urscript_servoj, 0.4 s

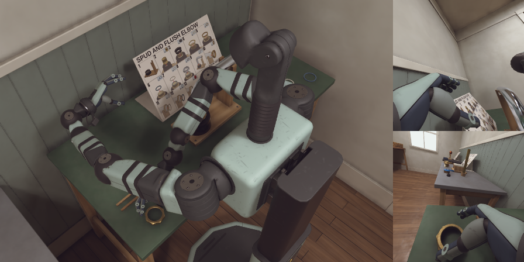R joints 83 -5 57 95 8 10 -45, 276 222 830, -49 31 -81, 53 85 0, 81, tips 12 -8 104, 20 85 106, 5 87 106, -8 34 56. L joints 73 21 91 35 -33 -77 -43, 600 56 1066, -32 -86 -38, -42 50 -76, 76, tips 13 5 104, 18 -84 106, 3 -83 105, -10 -83 102. Torso joints 754. Base. Camera -239 533 2013, 43 -44 -79, -72 -70 0
servoj([1.4413, -0.0908, 0.9970, 1.6604, 0.1446, 0.1699, -0.7876]) # right
rq_move(0) # right
set_thumb([0.012, -0.008, 0.104]) # right
set_index([0.020, 0.085, 0.106]) # right
set_middle([0.005, 0.087, 0.106]) # right
set_ring([-0.008, 0.034, 0.056]) # right
servoj([1.2670, 0.3719, 1.5852, 0.6159, -0.5814, -1.3387, -0.7447]) # left
rq_move(15) # left
set_thumb([0.013, 0.005, 0.104]) # left
set_index([0.018, -0.084, 0.106]) # left
set_middle([0.003, -0.083, 0.105]) # left
set_ring([-0.010, -0.083, 0.102]) # left
set_torso([0.754])
set_base([0.000, 0.000, 0.0000])

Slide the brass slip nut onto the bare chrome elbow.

servoj([1.3708, -0.1068, 0.9445, 1.5889, 0.0936, 0.1648, -0.8328]) # right
rq_move(1) # right
set_thumb([0.012, -0.008, 0.105]) # right
set_index([0.020, 0.087, 0.106]) # right
set_middle([0.005, 0.087, 0.105]) # right
rq_move(14) # left
set_index([0.018, -0.083, 0.105]) # left
set_base([0.000, 0.000, 0.0003])
